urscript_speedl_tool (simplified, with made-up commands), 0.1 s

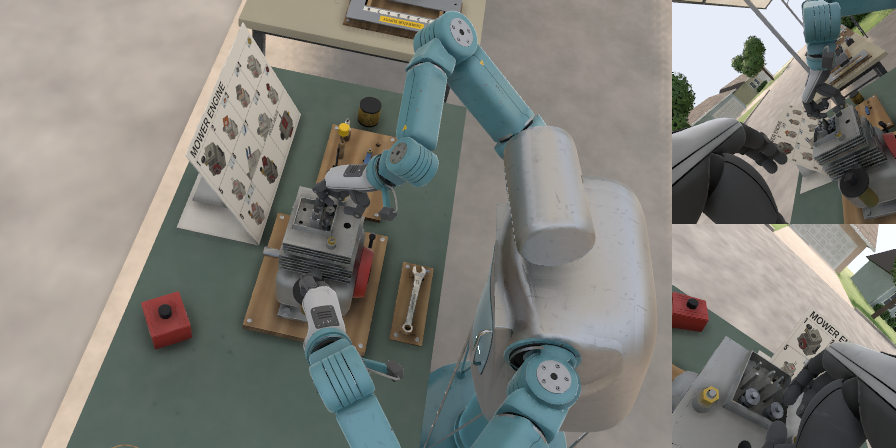R 106 1144 863, -4 100 2, -90 -4 43, 10, tips 17 29 107, 18 65 108, 6 43 74. L 62 1041 565, -8 94 33, 22 34 -91, 82, tips 15 2 125, 21 -96 126, 4 -96 125. Base. Camera 2169, 7 81 58, 100 -9 0

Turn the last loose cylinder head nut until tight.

right: speedl(in_tool([-0.076, 0.030, 0.016, 0.01, -0.03, 1.06]), a=5)
right: rq_move(229)
right: set_thumb([0.000, 0.000, 0.000])
right: set_index([0.000, 0.000, 0.000])
right: set_middle([0.000, 0.000, 0.000])
left: speedl(in_tool([0.000, 0.000, 0.000, 0.00, 0.00, 0.00]), a=5)
left: rq_move(36)
left: set_thumb([0.000, 0.000, 0.000])
left: set_index([0.000, 0.000, 0.000])
left: set_middle([0.000, 0.000, 0.000])
set_base([0.000, 0.000, 0.00])
